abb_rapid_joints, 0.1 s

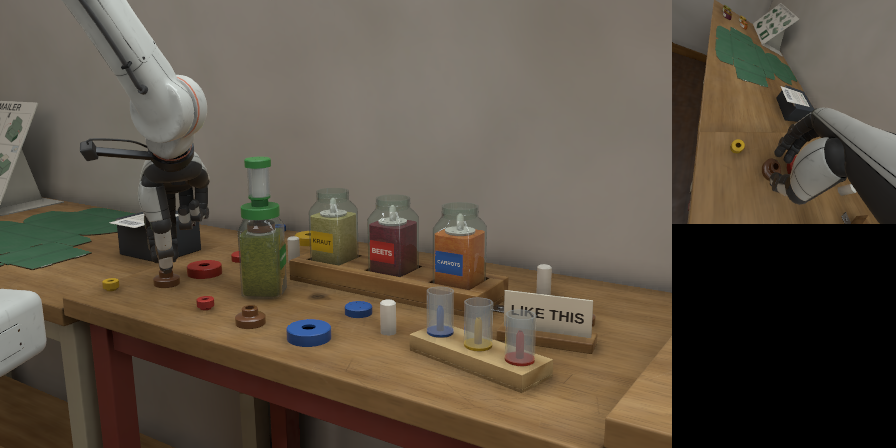R joints 28 14 132 66 40 -134, 517 -88 51, 5 2 -100, 87 50 6, 28, tips 22 41 176, 34 91 178, 9 91 178, -14 57 94, -30 55 85. Torso joints 518. Base. Camera -568 -695 393, 93 27 -24, 27 -96 -3
MoveAbsJ [28.0,13.5,132.5,65.6,39.8,-133.8], vmax, fine, tool0;
g_MoveTo 28.5;
Set_thumb [21.6,41.4,176.5];
Set_index [33.8,91.0,178.0];
Set_middle [9.1,91.3,177.8];
Set_ring [-13.8,57.4,93.9];
Set_little [-30.0,55.2,84.5];
Set_torso [517.5];
Set_base [0.0,0.0,0.0];

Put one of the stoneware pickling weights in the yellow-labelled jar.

MoveAbsJ [27.5,14.6,132.0,67.1,39.4,-134.9], vmax, fine, tool0;
g_MoveTo 28.6;
Set_thumb [21.6,41.0,176.5];
Set_ring [-13.9,57.5,94.1];
Set_little [-29.6,55.1,84.4];
Set_base [-0.1,0.0,0.0];
